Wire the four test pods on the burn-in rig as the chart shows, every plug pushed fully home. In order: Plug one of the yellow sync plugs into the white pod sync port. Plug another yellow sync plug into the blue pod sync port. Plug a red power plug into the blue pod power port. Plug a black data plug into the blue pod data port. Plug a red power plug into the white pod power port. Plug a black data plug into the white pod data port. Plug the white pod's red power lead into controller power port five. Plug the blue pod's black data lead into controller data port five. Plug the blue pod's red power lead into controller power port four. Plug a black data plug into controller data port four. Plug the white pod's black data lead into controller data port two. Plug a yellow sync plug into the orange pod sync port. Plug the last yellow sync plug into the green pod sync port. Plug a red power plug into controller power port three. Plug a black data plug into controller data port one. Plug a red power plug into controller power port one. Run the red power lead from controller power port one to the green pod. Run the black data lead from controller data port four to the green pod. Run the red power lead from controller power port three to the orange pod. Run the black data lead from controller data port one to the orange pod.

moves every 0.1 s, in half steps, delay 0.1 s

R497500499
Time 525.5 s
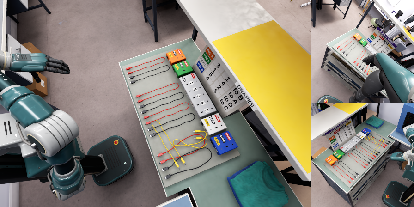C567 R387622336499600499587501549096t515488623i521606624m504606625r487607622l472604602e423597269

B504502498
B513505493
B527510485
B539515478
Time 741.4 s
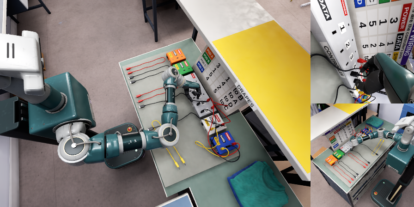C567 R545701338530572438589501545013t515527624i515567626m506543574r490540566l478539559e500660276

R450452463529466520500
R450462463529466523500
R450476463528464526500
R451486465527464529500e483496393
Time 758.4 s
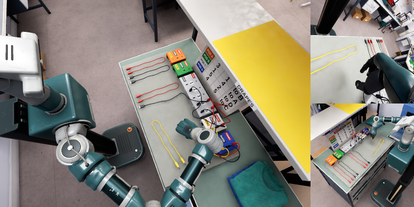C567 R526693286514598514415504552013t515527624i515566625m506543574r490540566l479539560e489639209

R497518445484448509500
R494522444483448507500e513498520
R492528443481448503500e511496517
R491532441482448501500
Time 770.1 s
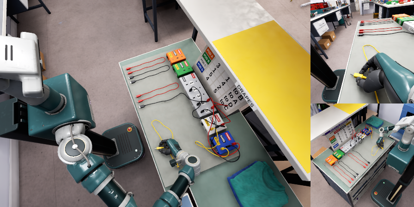C567 R494722270433574494491500600000t517536623i516558623m506544569r490541561l479540556e480646201

Rt499511497m500500497r500500497l500500498
Ri501491497m500500497l500500498
Rm500500497r500501497l500501498
R496496502
R496488502t499512496i502490497m500501498l500501498
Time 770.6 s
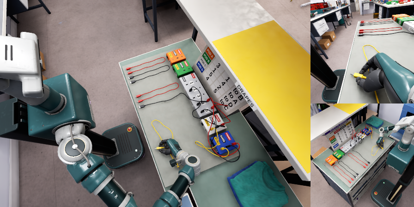C567 R494722270433574494491500600000t517536623i516558624m506544565r490541557l479541553e480646201

R499472507502498495500r499501499
R504456511501496486500
R511438521504496473500i502488496r499501499l500501500e492466486
R517426532505494463500t501509498i501490497
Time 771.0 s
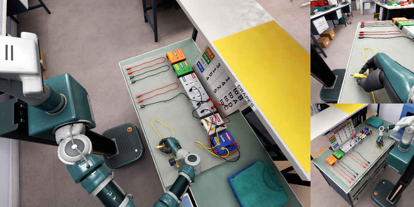C567 R495716272438579493489500599000t516537623i517559624m506545563r490542556l478541551e479644199

R520420546506492456500t501504499i500495498
R518422558506492453500t501503499i500497499
R517426577507494455500r500500501
R514432593508494457500m500500501l501499501
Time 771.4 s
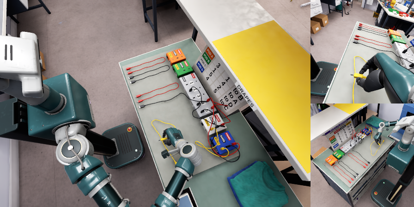C567 R501700282466594495484500599001t516536624i516559624m506545563r489543556l478542551e477637197

R512436605507494459500i500496499
R510438611508494461500e546484548
R510440615509494463500e552480558
R509442616508494461500t501505499i501494498e553474564
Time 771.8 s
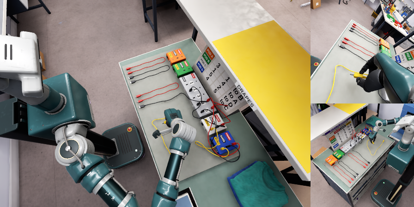C567 R506687304494600499479499598001t517536623i516560624m506545564r490543557l478541552e485634204

R507450617509494463500t501507498i501492497m500500499l500500499e553476571
R505458618510494465500t501508498i502491497r500501499
R503474622510496467500t501510497i502490497l500501499
R503490626509496470500t501512496i502489496
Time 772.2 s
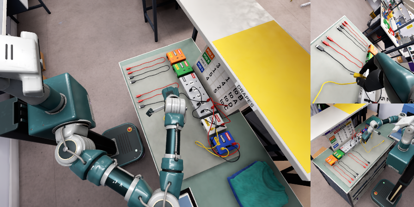C567 R509678329520598506475499597000t517536624i516559624m506545563r490543556l478541551e496629220

R502502629508496473500i502488496
R500508630507496476500e534498612
R498510631507498476500
R498510631509498475500
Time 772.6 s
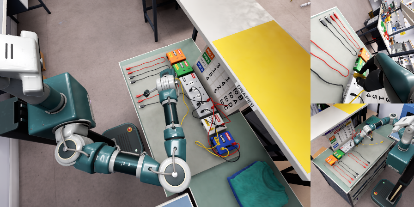C567 R510678356537592512472499596000t517537623i517559624m506544563r490543556l478542551e505628242

R499516628507496476500
R501516627507496476500
R502522624508496477500e490522615
R503528622508498477500e482524613
